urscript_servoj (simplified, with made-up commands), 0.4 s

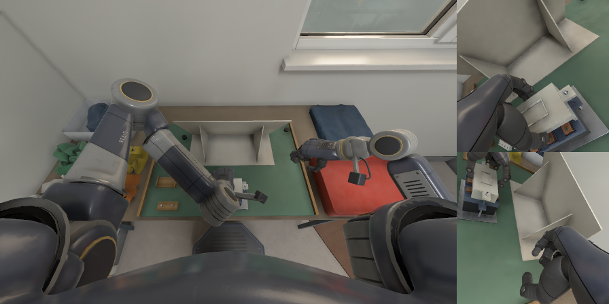R joints 98 63 -87 119 89 -75 -37, 347 -265 986, 0 0 -100, 57 82 0, 19, tips 18 24 113, 17 72 117, 5 44 83, -10 40 66, -21 39 60. L joints -2 84 -120 124 40 -95 136, 293 1 919, 0 0 -100, -100 1 0, 60, tips 15 -9 124, 23 -83 125, 6 -83 125, -10 -43 56, -22 -42 51. Torso joints 626. Base. Head 0 58. Camera 101 -2 1473, 53 0 -85, 0 -100 0
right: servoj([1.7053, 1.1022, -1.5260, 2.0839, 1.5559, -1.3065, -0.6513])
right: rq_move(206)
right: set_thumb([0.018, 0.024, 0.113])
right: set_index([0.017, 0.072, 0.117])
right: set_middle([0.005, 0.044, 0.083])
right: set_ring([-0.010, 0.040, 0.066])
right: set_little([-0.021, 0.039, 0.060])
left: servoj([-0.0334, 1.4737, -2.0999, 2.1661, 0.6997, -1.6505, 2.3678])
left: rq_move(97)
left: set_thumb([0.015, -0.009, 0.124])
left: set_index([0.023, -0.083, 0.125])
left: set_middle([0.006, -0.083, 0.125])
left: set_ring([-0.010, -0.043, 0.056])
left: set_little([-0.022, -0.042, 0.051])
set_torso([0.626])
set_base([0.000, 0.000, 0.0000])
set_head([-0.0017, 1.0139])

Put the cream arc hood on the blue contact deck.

right: rq_move(0)
right: set_thumb([0.016, -0.012, 0.123])
right: set_index([0.023, 0.105, 0.124])
right: set_middle([0.006, 0.104, 0.125])
right: set_little([-0.022, 0.039, 0.060])
left: servoj([-0.0329, 1.4739, -2.0994, 2.1653, 0.7007, -1.6495, 2.3665])
left: rq_move(137)
left: set_thumb([0.016, -0.032, 0.122])
left: set_index([0.023, -0.071, 0.124])
left: set_middle([0.006, -0.072, 0.123])
